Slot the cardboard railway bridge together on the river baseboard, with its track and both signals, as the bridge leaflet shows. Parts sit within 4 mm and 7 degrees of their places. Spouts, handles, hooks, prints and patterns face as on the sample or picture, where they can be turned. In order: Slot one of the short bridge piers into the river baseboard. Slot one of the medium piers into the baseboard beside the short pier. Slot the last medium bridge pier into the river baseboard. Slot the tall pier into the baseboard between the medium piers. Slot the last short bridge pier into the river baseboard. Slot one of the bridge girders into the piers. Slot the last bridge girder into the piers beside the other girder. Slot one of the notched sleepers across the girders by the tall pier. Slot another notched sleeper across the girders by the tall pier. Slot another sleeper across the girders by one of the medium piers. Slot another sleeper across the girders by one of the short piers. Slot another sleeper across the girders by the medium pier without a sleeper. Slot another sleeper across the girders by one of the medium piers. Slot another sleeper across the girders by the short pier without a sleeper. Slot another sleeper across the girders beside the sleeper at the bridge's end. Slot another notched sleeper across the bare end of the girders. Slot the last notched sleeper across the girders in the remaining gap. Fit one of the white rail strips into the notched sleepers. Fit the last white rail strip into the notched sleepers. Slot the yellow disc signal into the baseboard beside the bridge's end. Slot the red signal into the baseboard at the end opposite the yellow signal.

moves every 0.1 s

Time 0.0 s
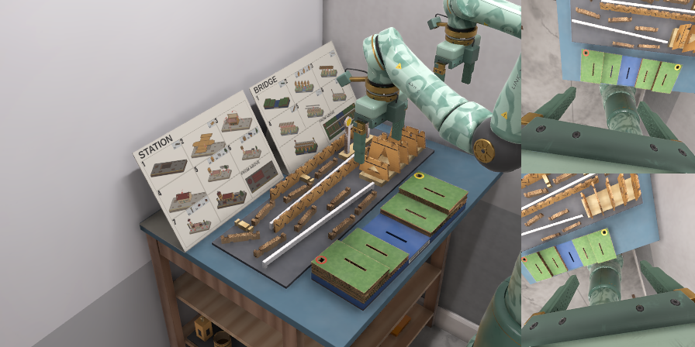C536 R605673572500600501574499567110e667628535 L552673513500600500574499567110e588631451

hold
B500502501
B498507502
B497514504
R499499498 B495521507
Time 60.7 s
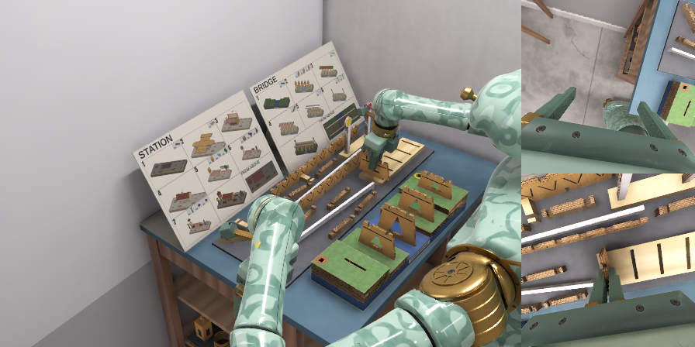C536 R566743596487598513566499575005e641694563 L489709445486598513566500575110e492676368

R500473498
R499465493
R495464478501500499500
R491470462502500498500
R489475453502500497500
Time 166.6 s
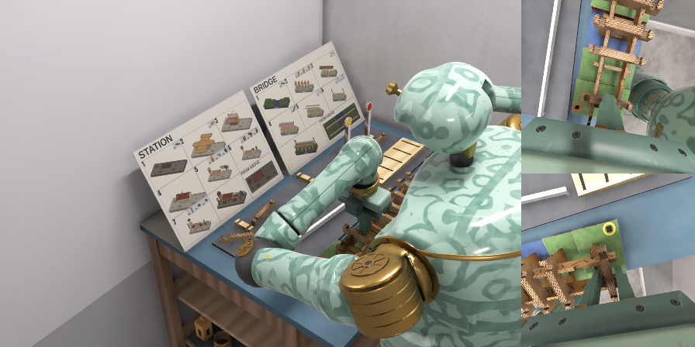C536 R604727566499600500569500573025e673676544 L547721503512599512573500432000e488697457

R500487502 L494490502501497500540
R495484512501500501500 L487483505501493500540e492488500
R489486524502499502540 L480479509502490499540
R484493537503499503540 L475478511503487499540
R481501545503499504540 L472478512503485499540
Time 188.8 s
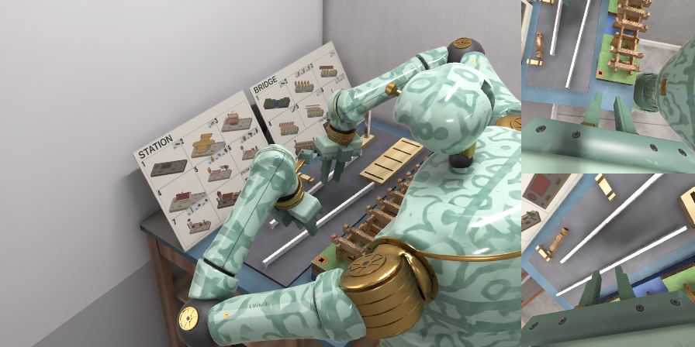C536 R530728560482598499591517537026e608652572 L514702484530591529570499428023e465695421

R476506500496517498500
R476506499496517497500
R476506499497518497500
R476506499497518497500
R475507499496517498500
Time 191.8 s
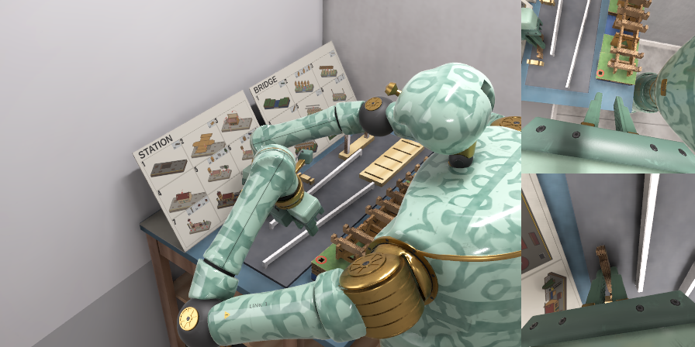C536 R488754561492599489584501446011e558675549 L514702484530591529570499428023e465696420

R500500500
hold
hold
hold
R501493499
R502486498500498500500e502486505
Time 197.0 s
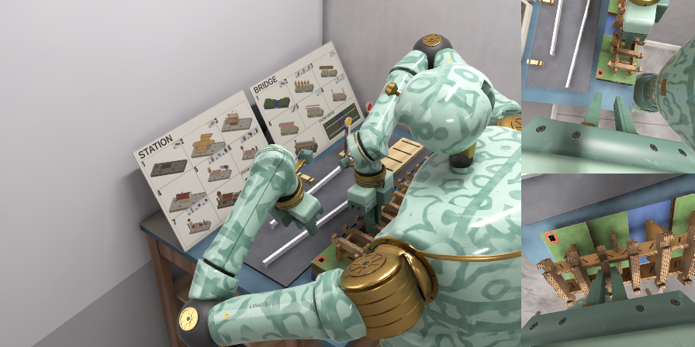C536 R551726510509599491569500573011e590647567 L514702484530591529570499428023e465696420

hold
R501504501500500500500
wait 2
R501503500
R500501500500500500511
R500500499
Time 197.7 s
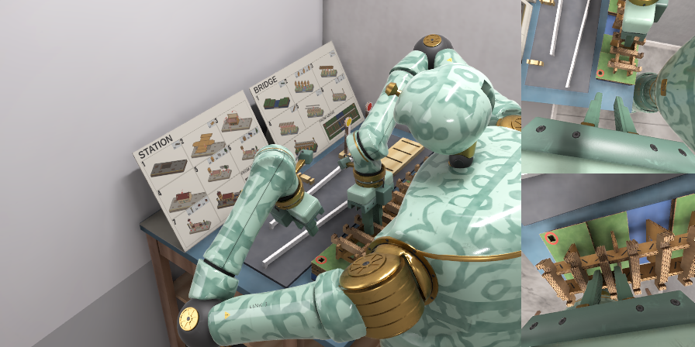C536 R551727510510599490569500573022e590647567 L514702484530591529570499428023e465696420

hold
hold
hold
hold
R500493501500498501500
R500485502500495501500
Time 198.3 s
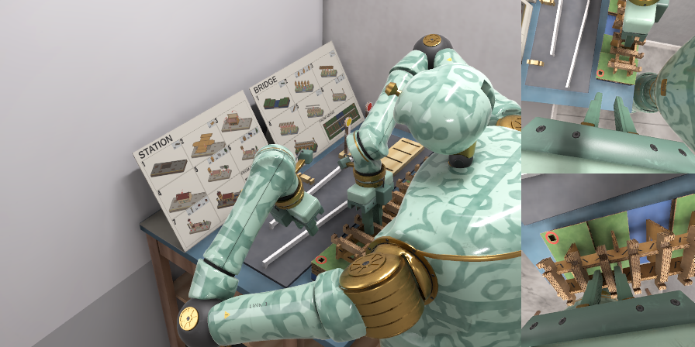C536 R551725510509599491568501573022e590646567 L514702484530591529570499428023e465696420

R498476506500491502500
R496470512500488503500
R492471522500485504500
R490478530500483505500
R488487534499482505500
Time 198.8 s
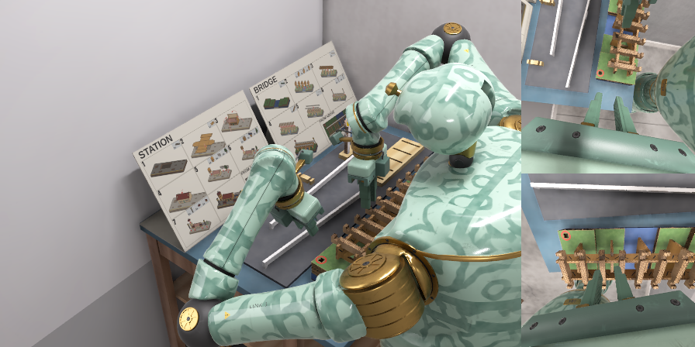C536 R549712519505600492549504587022e600641569 L514702484530591529570499428023e465696420

R487495535499482504500
R487501534500482504500
R488504533501482505500
R489507532500482506500
R489509530500482506500
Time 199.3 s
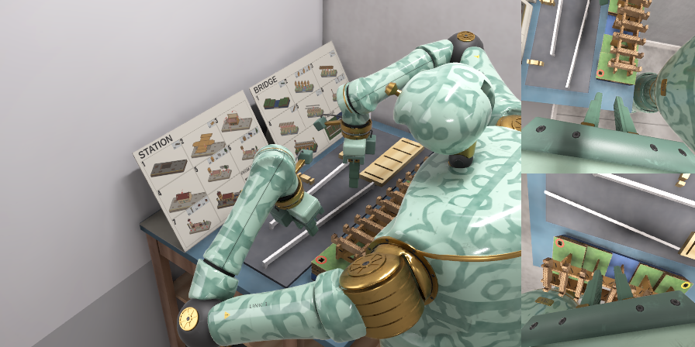C536 R543712538499600492517508598022e609649572 L514702484530591529570499428023e465696420

R489510529500482505500
R489510528500482505500
R489512528500482505500
R490512528500482506500
R490513528500482506500
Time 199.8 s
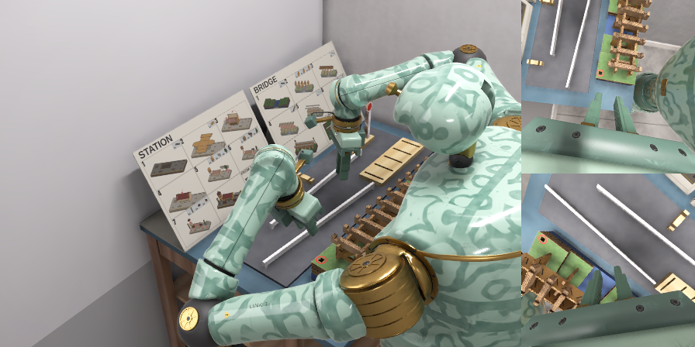C536 R537718553493599490483508598022e612658573 L514702484530591529570499428023e465696420

R490514528500482505500
R490516528500482505500
R489516528500482506500
R489518528500482506500
R489519529500482506500
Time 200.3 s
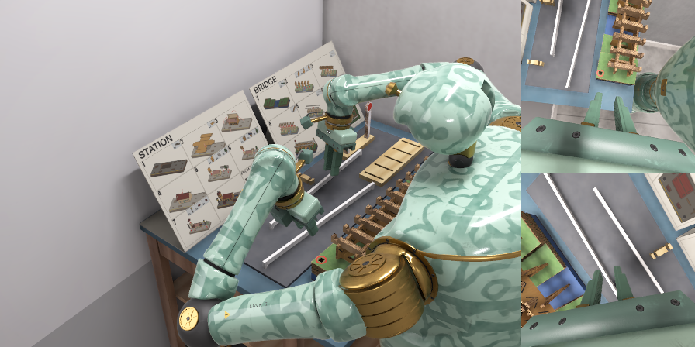C536 R533727569487598486451506587022e611666573 L514702484530591529570500428023e465696420

R489522530500482505500
R489524530500482505500
R489526528500484505500
R491526524501487505500
R494522516501491503500
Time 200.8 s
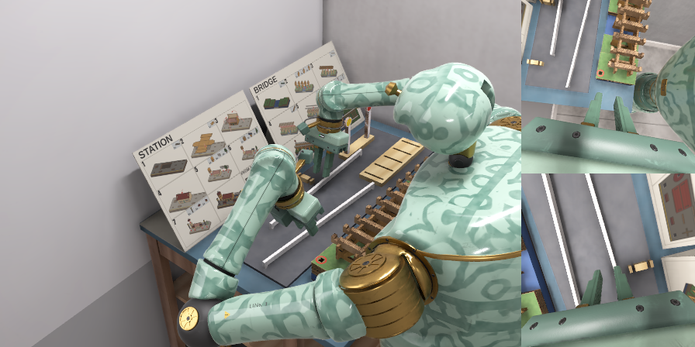C536 R528740584484597481427502569022e604676571 L514702484530591529570499428023e465696420

R496516507501495502500
R498508502
hold
R500500499
hold
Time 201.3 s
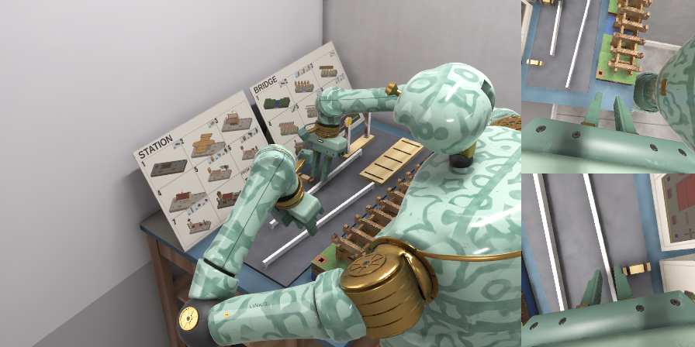C536 R527745586484597481424500566022e602679571 L514702484530591529570499428023e465696420

hold
R501504500
R502509500
R502512499
R501511499
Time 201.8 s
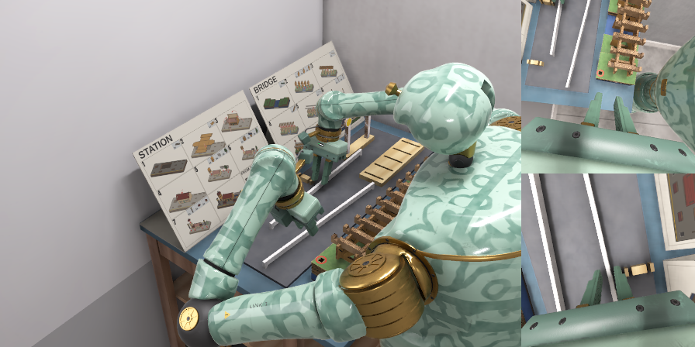C536 R528748586484597481424500566022e602680570 L514702484530591529570499428023e465696420

R500509500
R500507500
R500504500
hold
hold
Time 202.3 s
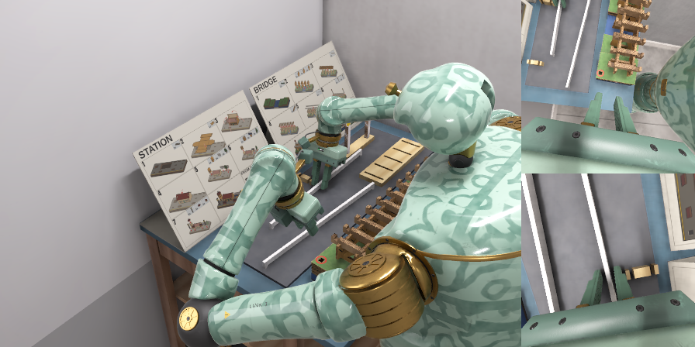C536 R527752586484597481425500566022e602682570 L514702484530591529570499428023e465696420

R501499500500499500485
hold
R500500500
R500500499
hold
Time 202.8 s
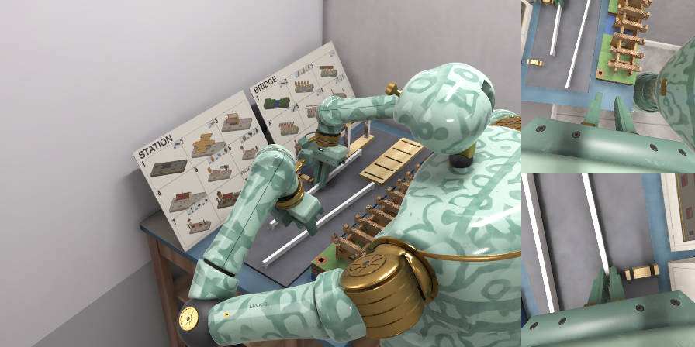C536 R527752586484597481424500565007e601682570 L514702484530591529570499428023e465696420

hold
hold
R501493500
R501485500
R501473499
R503465496
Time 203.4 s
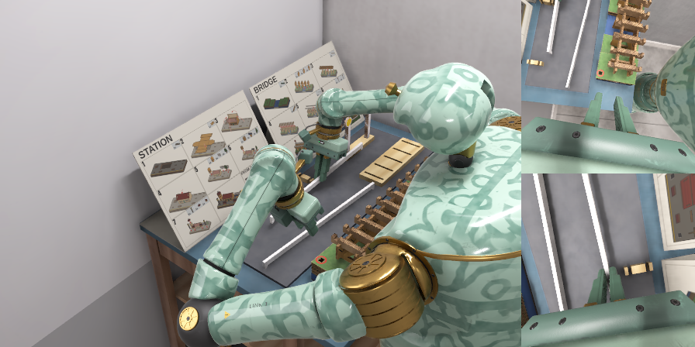C536 R528744586484597481424500565007e603679571 L514702484530591529570499428023e465696420

R510461486500501500500e519478506
R519462476
R525465469499501500500
R527468466499501500500
R528471464
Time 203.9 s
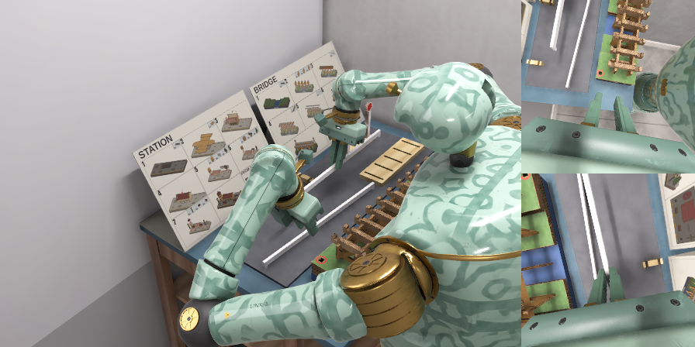C536 R538725572482597482425499567007e618669573 L514702484530591529570499428023e465696420

R529473463
R529474463499501500500
R529475462
R530477461499501499500
R531478461499501499500
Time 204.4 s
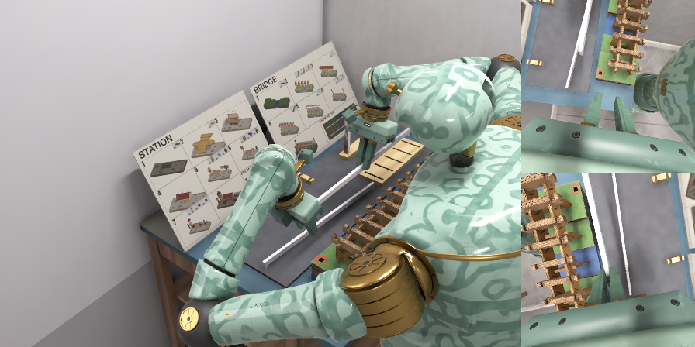C536 R553712552482597483427499568007e633663571 L514702484530591529570499428023e465696420

R531482460
R531488461
R523504471
R513520482499501500500
R506524492
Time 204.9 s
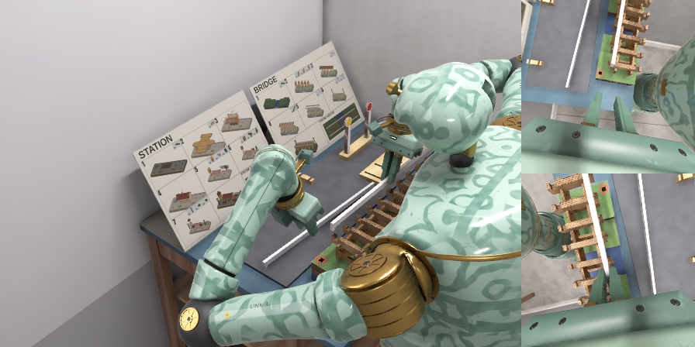C536 R563714536481597482428499569007e642663568 L514702484530591529570499428023e465696420

R502518497
R501509499
hold
R500500500
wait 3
R500499500
R500498500499499501500
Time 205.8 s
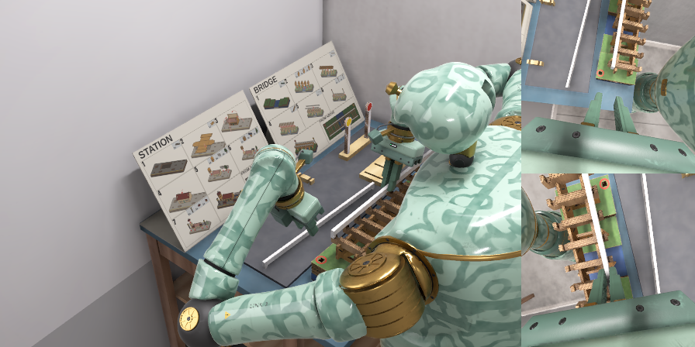C536 R563717536482597482428499569007e643665567 L514702484530591529570499428023e465696420

R500499500498499501500
R501502500
R501504500
R501505499
R500505499
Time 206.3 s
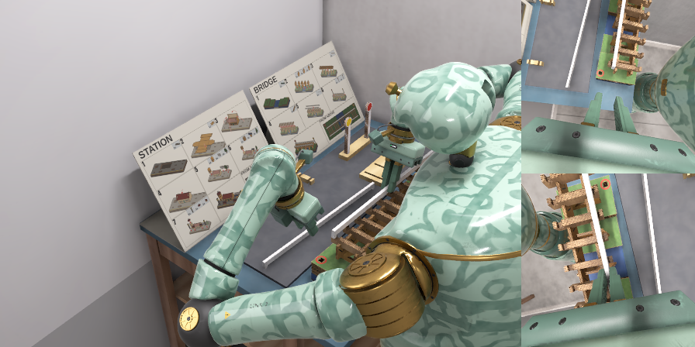C536 R564719536481596480427500568007e644665567 L514702484530591529570499428023e465696420

R500505500
R500505500
R501505500
R501505499
R500505499
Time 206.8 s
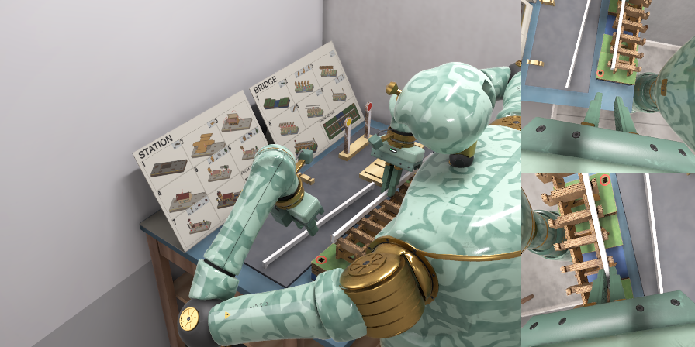C536 R564722536481596480427500568007e644666567 L514702484530591529570499428023e465696420

R500505500
R500504500
R500504500
R500506500
R500499500
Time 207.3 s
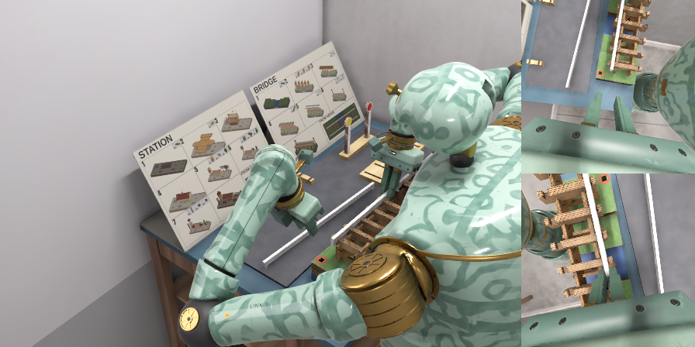C536 R563723537481596480427499569008e643667567 L514702484530591529570500428023e465696420

hold
hold
R501500499
hold
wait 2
R500500499500500500516
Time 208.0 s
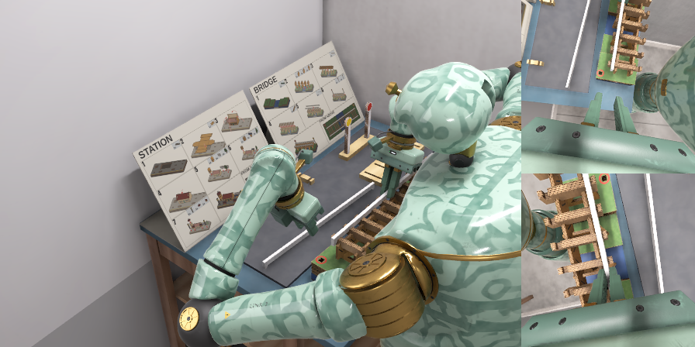C536 R563723537481596480427500569007e643667567 L514702484530591529570499428023e465696420

hold
hold
hold
hold
hold
R500494500 L501500505
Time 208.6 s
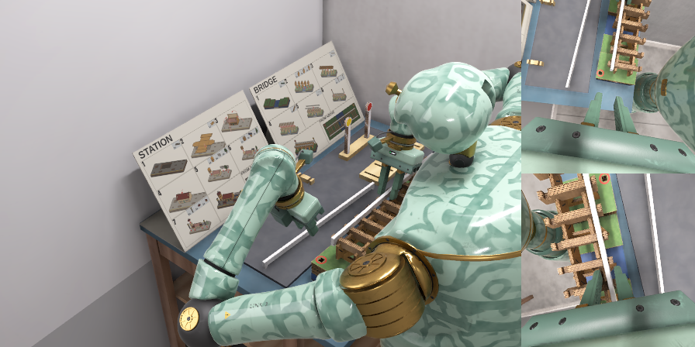C536 R563723536481596480427500568023e643667567 L514702484530591529570499428023e465696420

R500487501 L503501513
R500478506 L504506523
R500472512 L506512532
R500470523 L507519540e522520532
R499471532 L508523544e528524534
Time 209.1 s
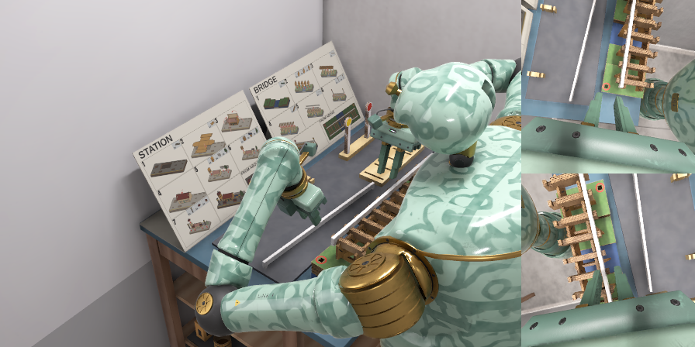C536 R564710544481596480427500569023e645663566 L517708500531591528570499428023e471700432

R498474539 L508525546e531524532
R498478540 L508526546e534521530
R499483538 L508528545e537520529
R499488534 L508529544e538518528
R499495525 L508530543e539515526
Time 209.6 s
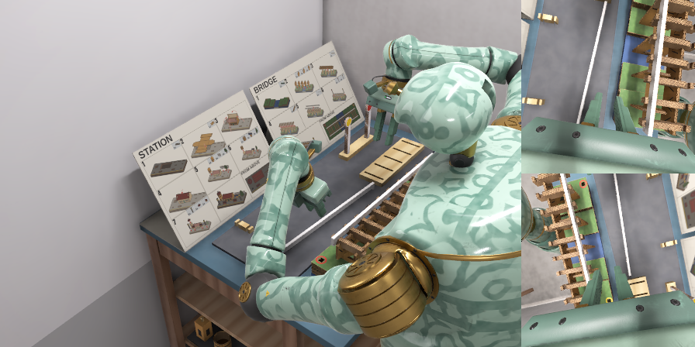C536 R564701563481596480427500569023e645661566 L522722524531591528569499428023e489710447

R499501515 L508530543e539510525
R500503506 L508531542501499500500e536505524
R501501502 L507532540
L506531535
L505529528501500501500e509490513
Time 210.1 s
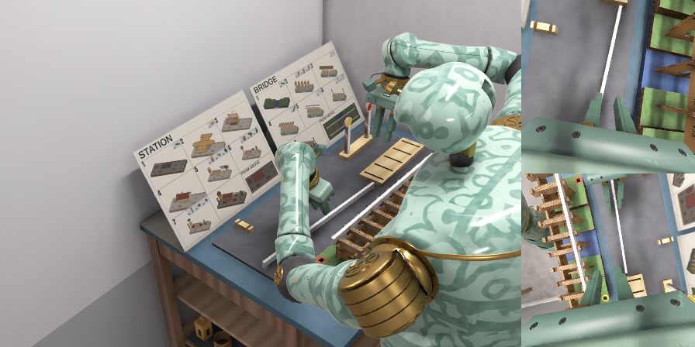C536 R564701566481596480427500569023e644661567 L527739544531591528570499428023e507711459

L503523517e501493507
L500517508
L499509502
R500499499
hold
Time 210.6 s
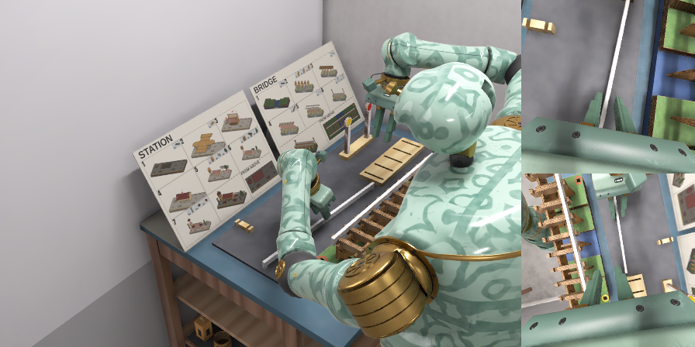C536 R564701566481596480427500569023e644661567 L527745547530591529570500428023e507710461

hold
L501505500
L501510500
L501511500
L500510500501500500500
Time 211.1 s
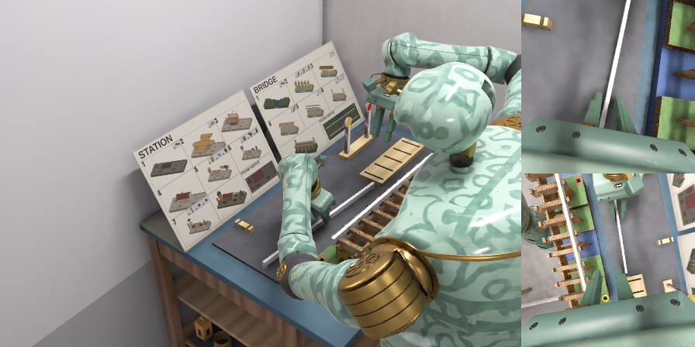C536 R564701566481596480427500569023e644661567 L527749548530591529570500428023e508711460

L500509500
L500507499
L500504499
hold
L500499500
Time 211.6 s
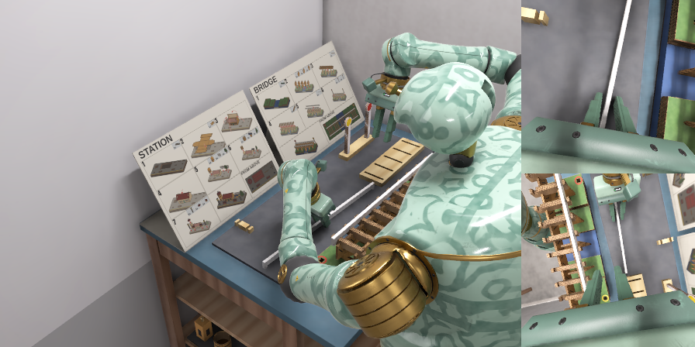C536 R564701566481596480427500569023e644661567 L527752547530591530570500428023e508712459

L501499500500500500485
hold
hold
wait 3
L500493500
L500485500
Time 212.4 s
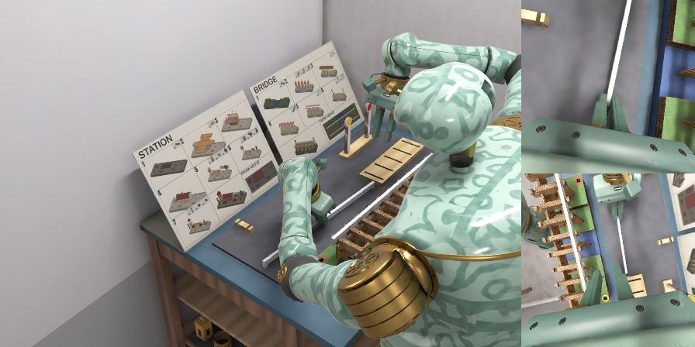C536 R564701566481596480427500569023e644661567 L527750548530591530570500428007e508712460

L500473500
L501464499
L507456497e486483505
L514454494e485482505
L524457489500499500500
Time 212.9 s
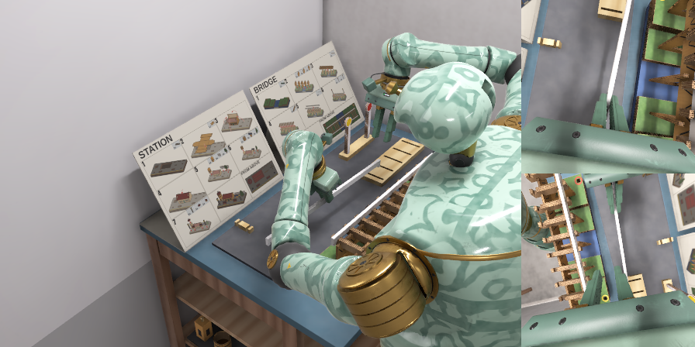C536 R564701566481596480427500569023e644661567 L531730546530591530570501429007e503705462

L533463486
L539467484
L542471483499499499500
L544474482e499486508
L546477481499499500500e497481510
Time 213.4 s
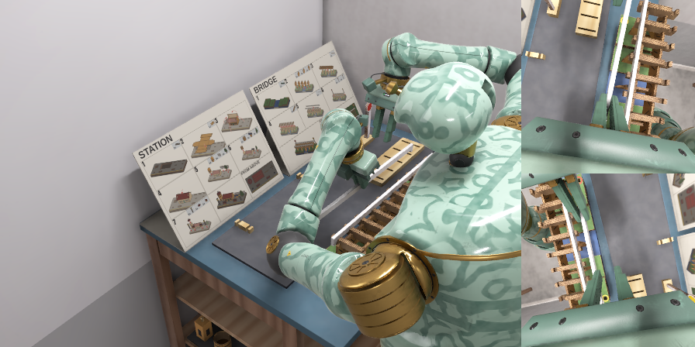C536 R564701566481596480427500569023e644661567 L552714536529591530572500430007e503700465

L546480481500499500500
L547483481500499499500
L549487480e506479513
L547494481
L533510485499500500500
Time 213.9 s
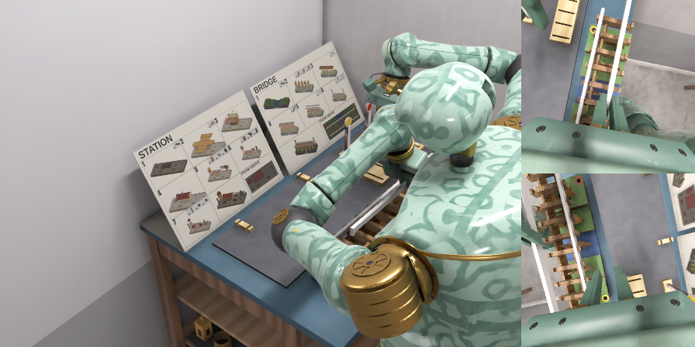C536 R564701566481596480427500569023e644661567 L575708525529591531573500431007e505691471

L519523492
L508524497
L502518499500500499500
L500510499
hold
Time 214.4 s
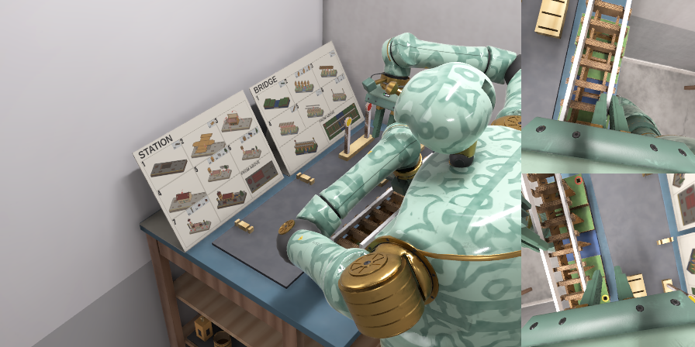C536 R564701566481596480427500569023e644661567 L578718524529591530573499432007e508697469

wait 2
L500501499
L499503499
L499505499
L500505499
L500505499
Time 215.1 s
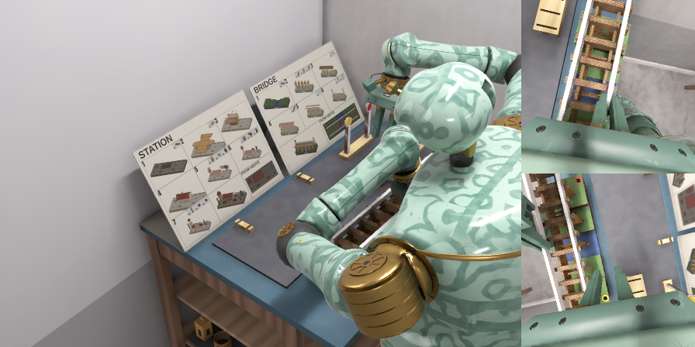C536 R564701566481596480427500569023e644661567 L578719524529591530573499431007e508698468

L500505499
L500505499
L500505500
L501504500
L501503499
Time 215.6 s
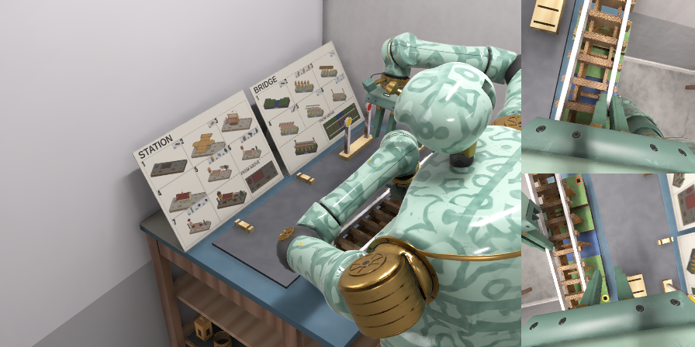C536 R564701566481596480427500569023e644661567 L578722524529591530573499432007e508700468

L501502499
hold
hold
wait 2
L500500500500500500515
hold
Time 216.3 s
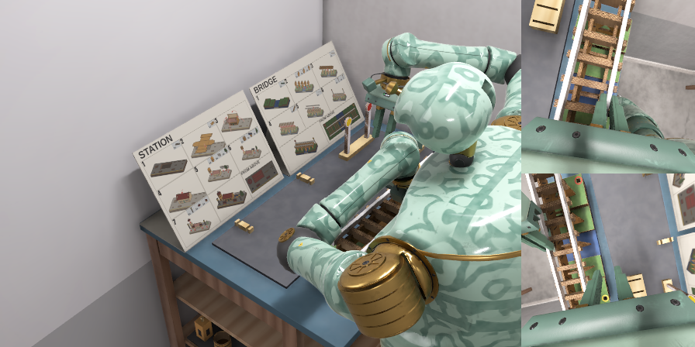C536 R564701566481596480427500569023e644661567 L578723523529591530573499431009e508700467

hold
L500500499
hold
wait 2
L500487500
L499477501500500500540e500486508
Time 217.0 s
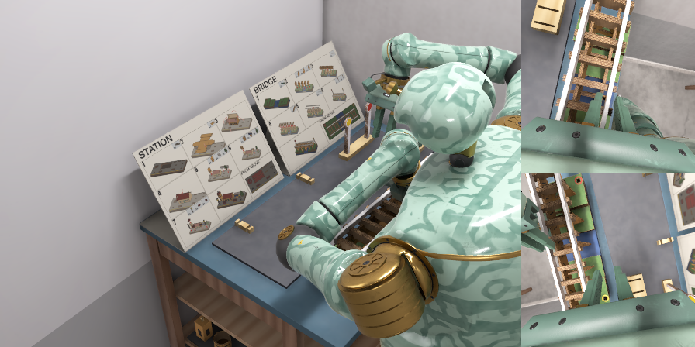C536 R564701566481596480427500569023e644661567 L578720523529591530573499432022e507699468

L495480507e501488507
L490491513e501495503
L487499517
L488504516
L493507510
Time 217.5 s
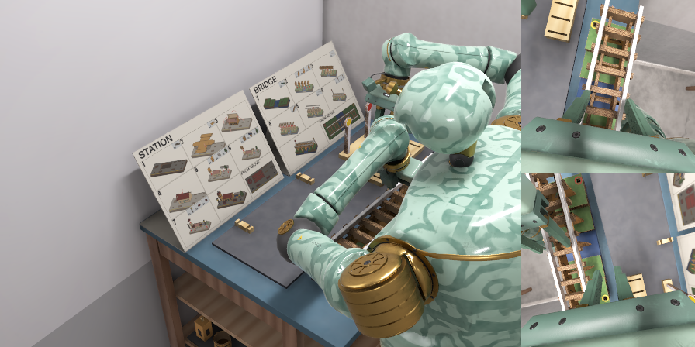C536 R564701566481596480427500569023e644661567 L573717531529591530573499432062e508696470

L498509503
L501507501
L501504501
L500502501
L498502500
